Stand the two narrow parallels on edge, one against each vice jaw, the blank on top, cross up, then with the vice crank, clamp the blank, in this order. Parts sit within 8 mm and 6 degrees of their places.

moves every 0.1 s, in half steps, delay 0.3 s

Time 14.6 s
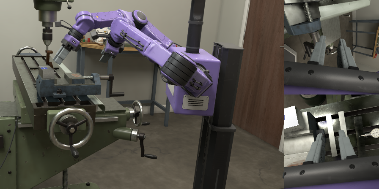C515 R416575635449583478461500592032e501528709 L469563622463564567506430571028e537549519

R474540481502500491500
R458568469505500488500 L499498501
R446590461507500487500
R443600461507500487500
R448594468
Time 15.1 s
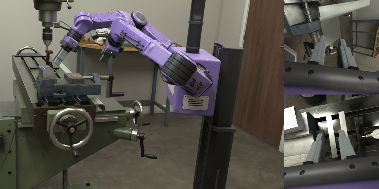C515 R415577634450584479461500592032e499530707 L469563622463564567506430571028e537549519

R459578476
R471558484
R481538491
R488522495
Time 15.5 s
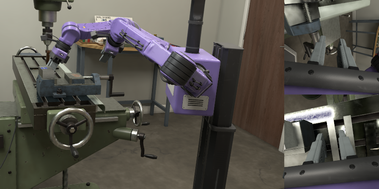C515 R406591629457588482461500592032e493543694 L469563622463564567506430571028e537549519

R494510497
hold
hold
hold
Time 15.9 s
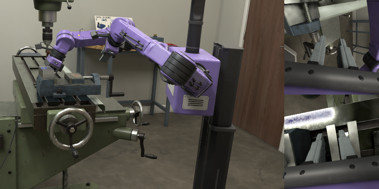C515 R402599627457588482461500592032e491550689 L469563622463564567506430571028e537549519

R500500500500500500468
hold
R500500500
hold
hold
